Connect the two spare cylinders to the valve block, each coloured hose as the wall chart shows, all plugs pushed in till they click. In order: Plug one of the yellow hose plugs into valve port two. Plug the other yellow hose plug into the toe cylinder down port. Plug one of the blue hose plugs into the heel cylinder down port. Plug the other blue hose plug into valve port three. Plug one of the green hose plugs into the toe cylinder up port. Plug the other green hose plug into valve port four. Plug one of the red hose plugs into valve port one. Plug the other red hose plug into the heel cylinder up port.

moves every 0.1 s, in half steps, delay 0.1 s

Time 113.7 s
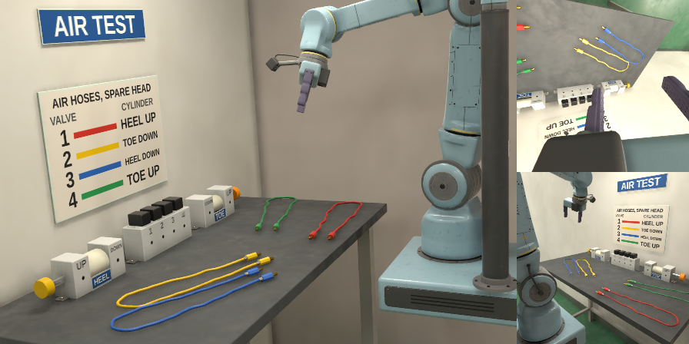C512 R521545629468591473498471404072e616492621

hold
B500504500
B500515500
B500530500
B500542500
B500552500
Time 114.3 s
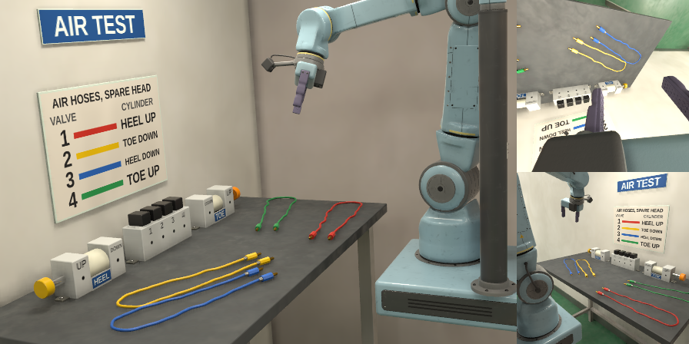C512 R516545619468591473498470405072e611492611

B500556500
B500557499
B500551499
B500542500
B500530500
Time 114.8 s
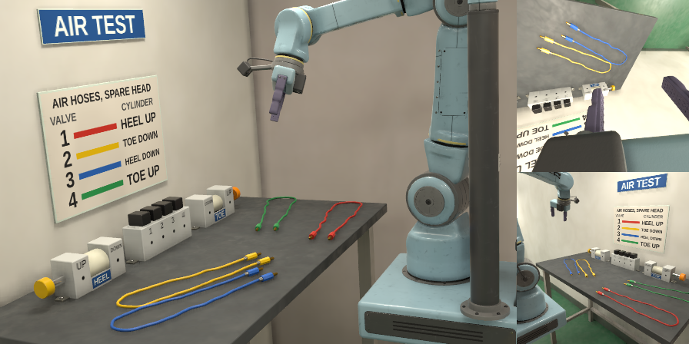C512 R503545593468591473497471404072e599492586

B500517500
hold
hold
hold
hold
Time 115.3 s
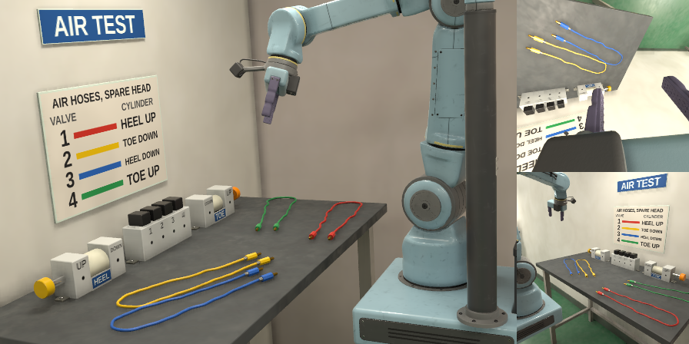C512 R502545590468591473497470404072e597492582

hold
hold
R497510508501496498460
R494524517502492494460
R486544531507484488460
R482560543508478484466
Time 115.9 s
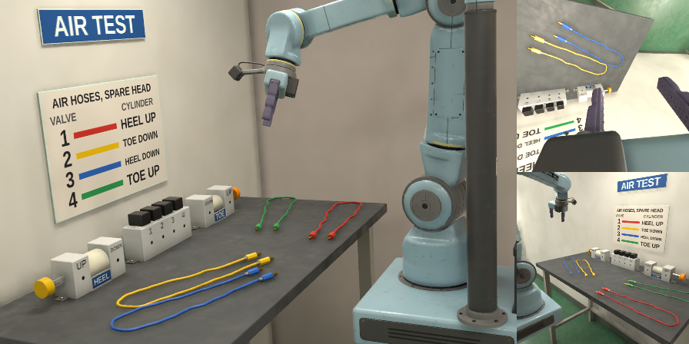C512 R501549592471592473501472404054e592491586

R479570552509476482500
R479574556511474481500
R480574554513474481500
R478574554515474482500
R478574556514476484500
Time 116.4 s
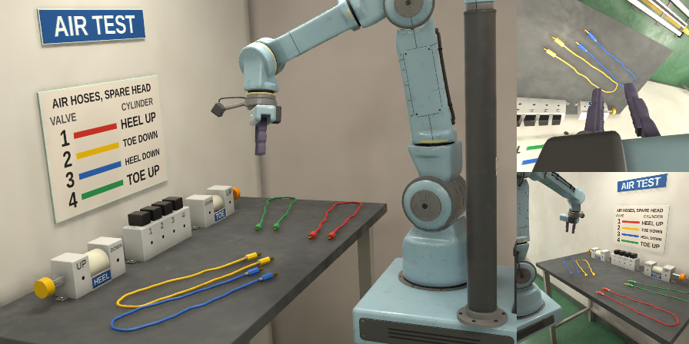C512 R495568607494597478519480404027e571492600

R477574558514476484500
R479578558517476483500
R477580558517474483500
R478578554516476485500
R480580554518476485500
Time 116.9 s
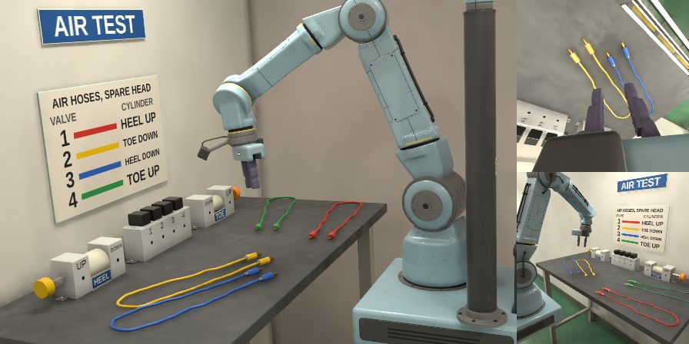C512 R490587620511599492537488408027e555498610

R480582550520476486500
R483584547520476486500
R486580533519480490500
R492570521518482492500e450534509
R498548510513488494500e466524505
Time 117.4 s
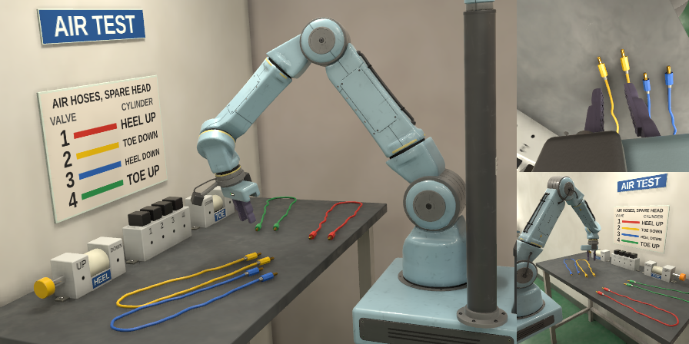C512 R485610633524596512555497417027e535509617

R501532504508494496500
R501514498503496499500
hold
hold
R499510502
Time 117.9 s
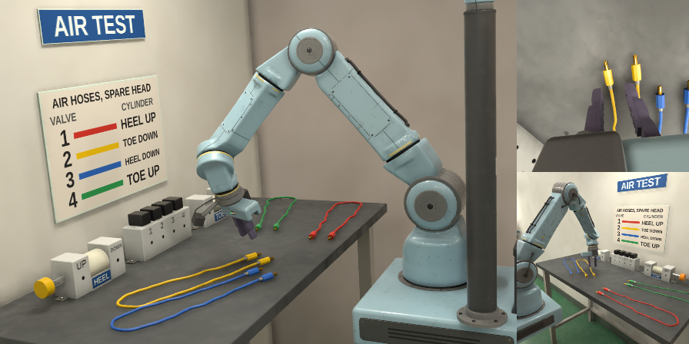C512 R485618635526594520561500421027e530513617

R501526504
R500540506
R500548506
R499544504
R499536502
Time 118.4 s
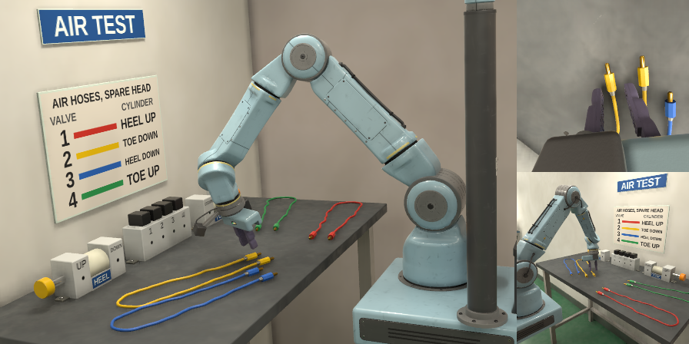C512 R485627636526594520561500421027e524518619

R500524500
R500516500500500500473
R503508499
R503502497
hold
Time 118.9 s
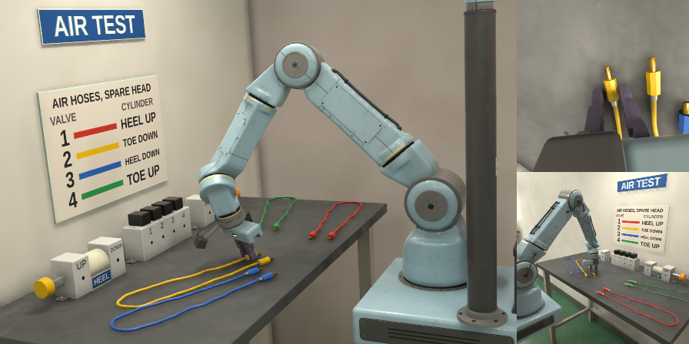C512 R485632636526594520561500421014e522520619

R501500498
hold
hold
hold
R499488502500496500500
R497476501500492500500
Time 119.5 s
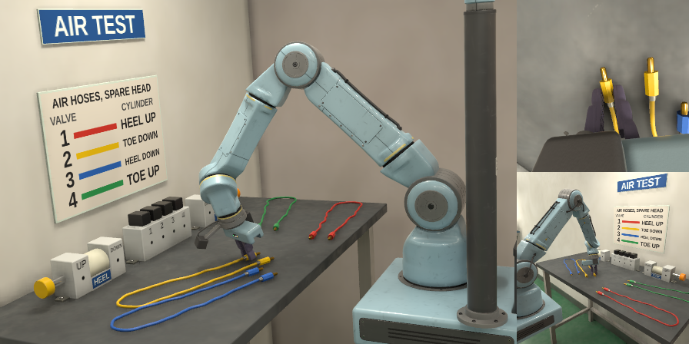C512 R485631636526594520561500421013e523519619

R495468502502482501500
R492466504502472501500
R494464504500464500500
R492462505500462500500e530478500
R489462507500462500500
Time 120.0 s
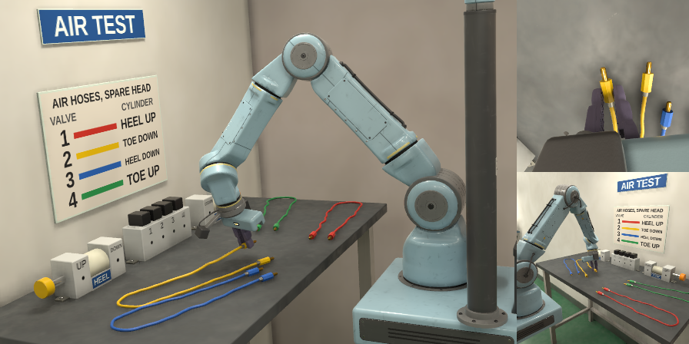C512 R484622636520594526578500438013e529513618

R487462506500462500500
R485464505500462500500
R482466508500462500500
R479468511500462500500
R474470512500462500500
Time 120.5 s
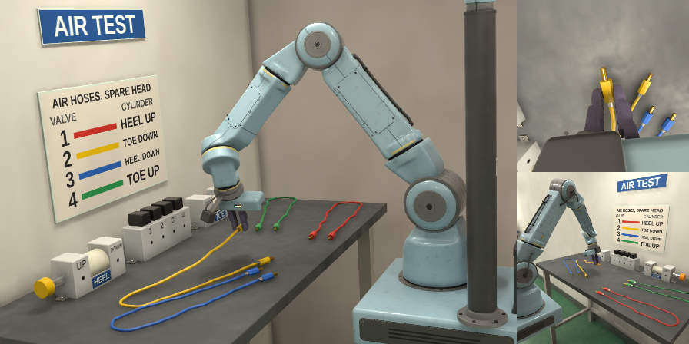C512 R480613638510595531595500469013e535509617

R472476513500462500500
R469480514500462500500
R465484515499460502500
R464490517499462502500
R462494518500462500500
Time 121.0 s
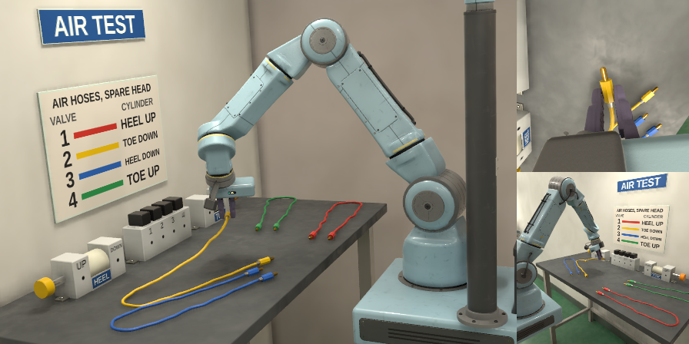C512 R472607642499595533600501502013e537509619

R462496516502462501500
R462498516501462503500e496512528
R463500514499462502500
R464500517498462499500
R463500514500462500500
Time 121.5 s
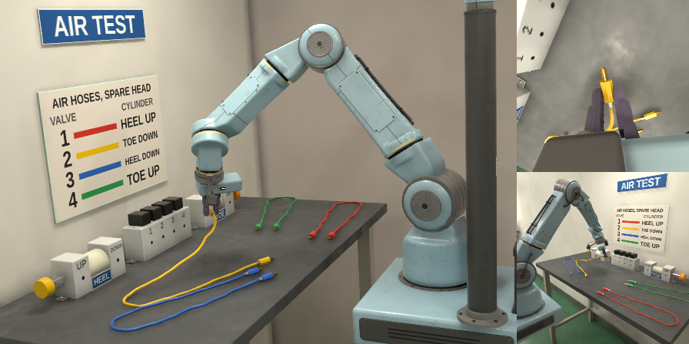C512 R462606646487594530593501537013e536512625

R464502517500462500500
R462504516500462500500
R465504515499462502500
R463506514499462502500
R465508515500462500500
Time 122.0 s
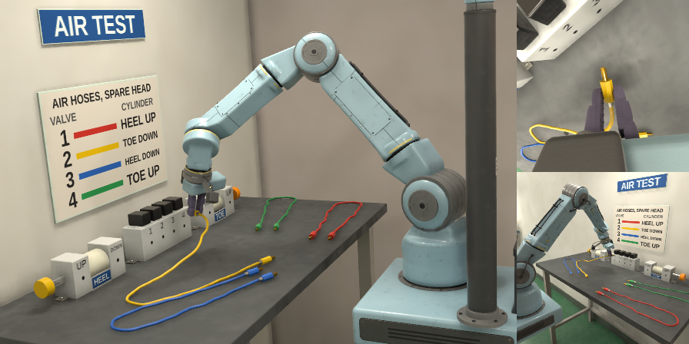C512 R451607651476594522571501571013e533518635

R467508514500464500500
R474506512500470500500
R479506510500476500500
R485506505500482500500
R490504503500490500500
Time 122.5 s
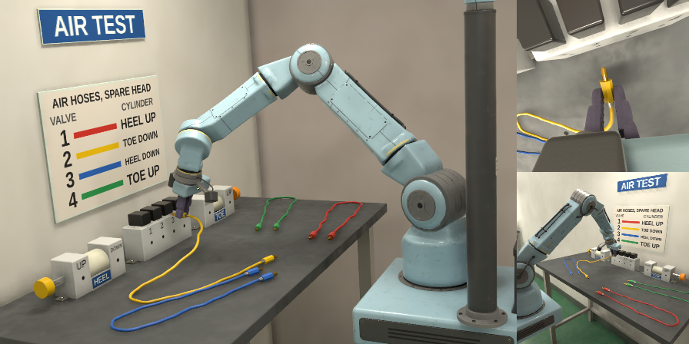C512 R443609654471595515548501588013e531524642

R495500502499496502500
hold
hold
hold
R501516498
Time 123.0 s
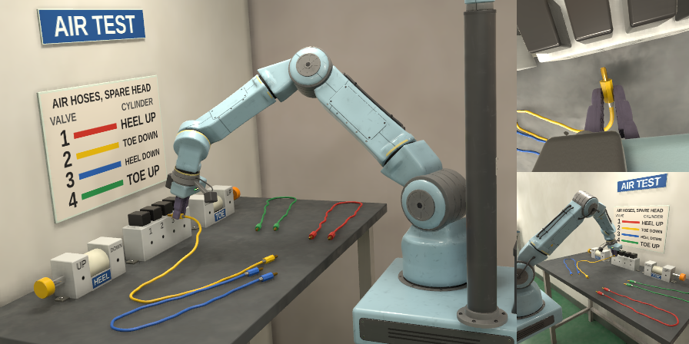C512 R442609655470594513545502589013e531525643

R500532500
R496548501e483526513
R492552504
R489548507
R487534506501500498500
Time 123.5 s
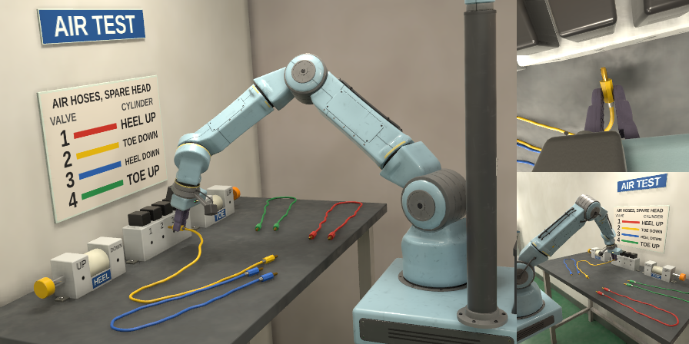C512 R441620655470594513545502589013e526531646

R488520504
R490510505
R492504505
R492500505
R492500504
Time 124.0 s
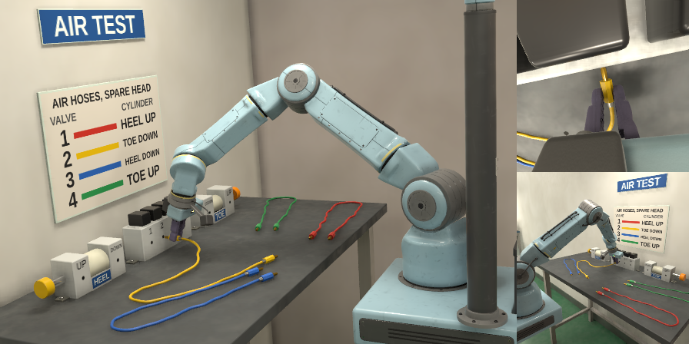C512 R438624656471595514545501589013e523535646

R492500504
R490500503
R492500504
R493502502
hold
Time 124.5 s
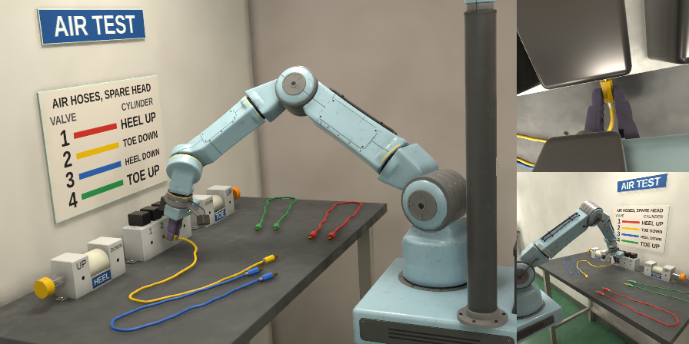C512 R437623657471595514545501589013e522536646

hold
R497502501
hold
R492502504
R485502505
R482502508
R482502508
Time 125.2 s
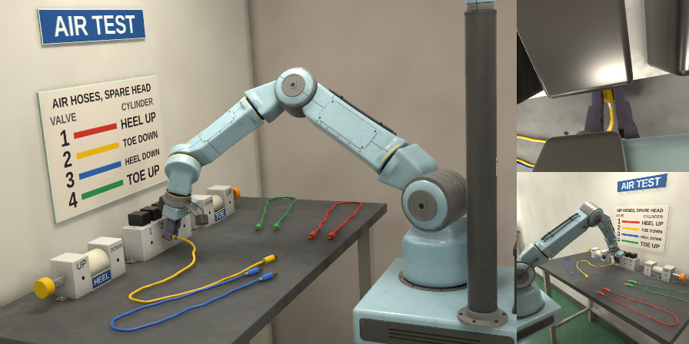C512 R435623658471595514546501589013e522537646

R479502510499498502500
R479502511
R485502507
hold
hold
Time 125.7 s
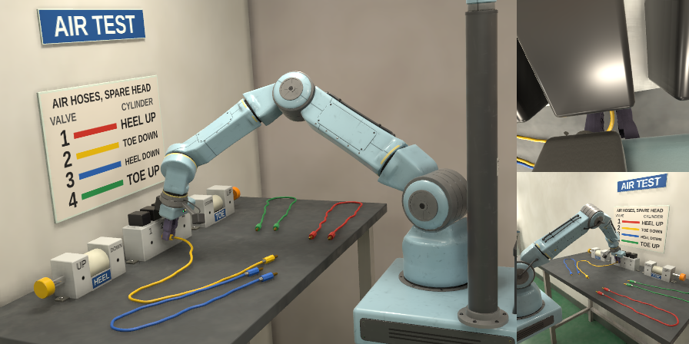C512 R434623659472595513546501589013e520539647

R490502505
R496502501
R500502500
R503502497
hold
hold
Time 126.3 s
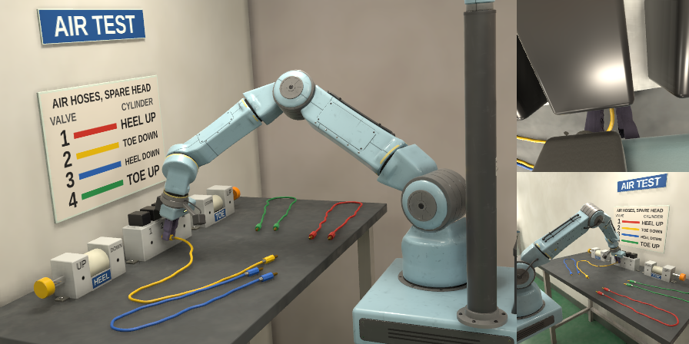C512 R434624659470595513545501589013e521538646

R501500498500500500513
hold
R499500497
R498500495
hold
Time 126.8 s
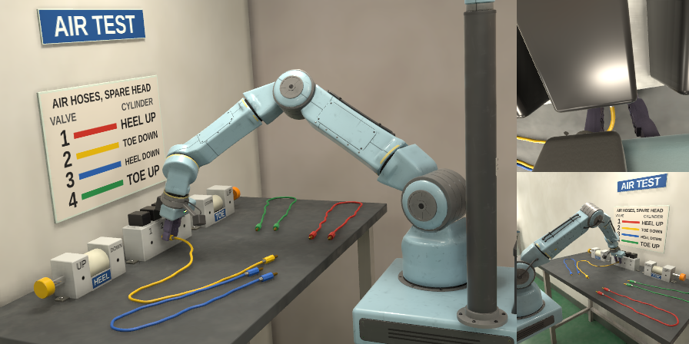C512 R434624658470594514545501589026e521538646

R498500499
hold
hold
R505486498
R508472496500502500500
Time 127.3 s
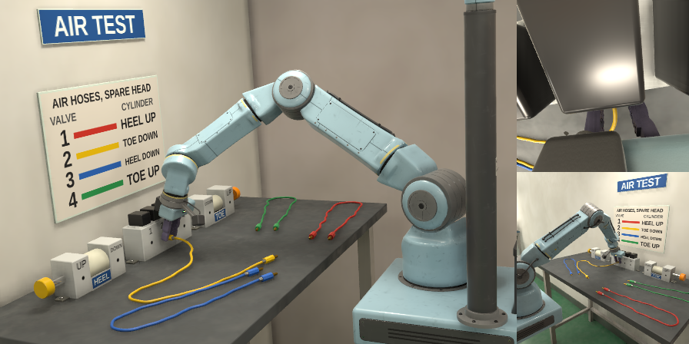C512 R434623658470595513545501589026e521537646

R513462494500512500500
R518460492500524500500
R526462488500532500500
R533470484501536498500e515462471
R536482483501536498500e514466473
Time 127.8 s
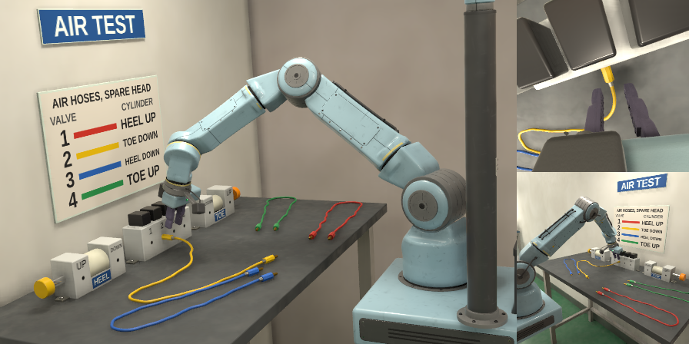C512 R439614655473595519561501579026e525527639

R538488482500536500500e512468468
R539492480500536500500
R540496478500534500500
R542500479500536500500
R542500479501536498500
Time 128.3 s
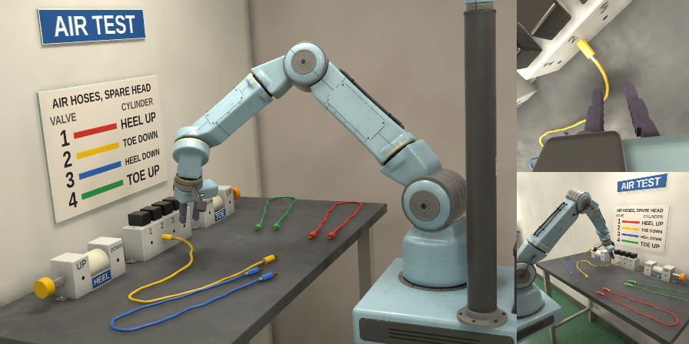C512 R449611650481594527584501554026e528519630

R542500479499536497500
R542500479498536499500
R542500477500536500500
R542500477501536498500
R542500479501536498500
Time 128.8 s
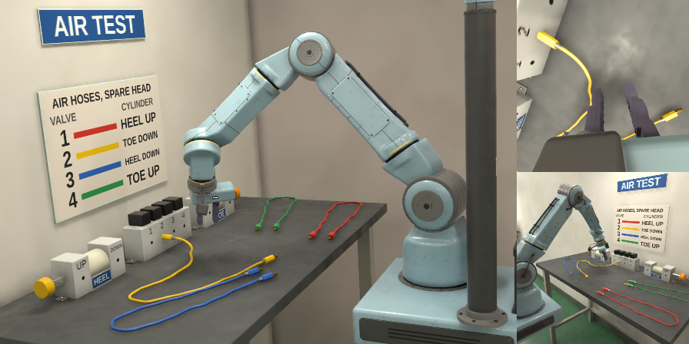C512 R460611645490595531597501526026e530515624

R542498479500536500500
R542500477500536500500
R542500477500536500500
R542500477500536500500
R542500477499536497500e510490491
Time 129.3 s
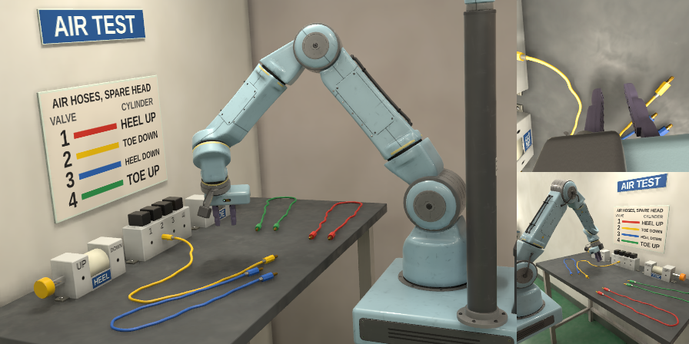C512 R472611638502595532599501489026e534510616

R542502477499536497500
R540506478500536500500
R541510476500536500500
R540510478500534500500
R539514480500536500500
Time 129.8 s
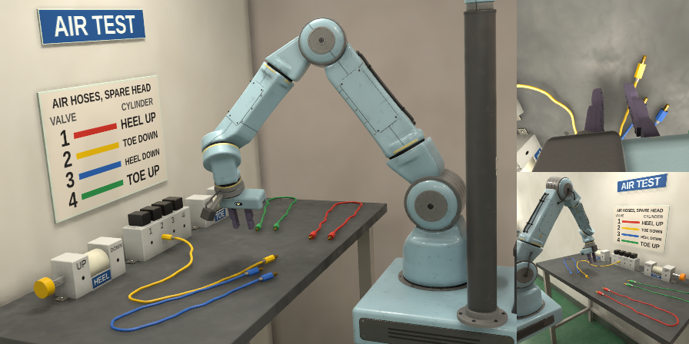C512 R484612632514595529590501456026e536507613

R537520480498536499500
R530522481498532499500
R524520486500526500500
R519516490500518500500
R511510493498512499500
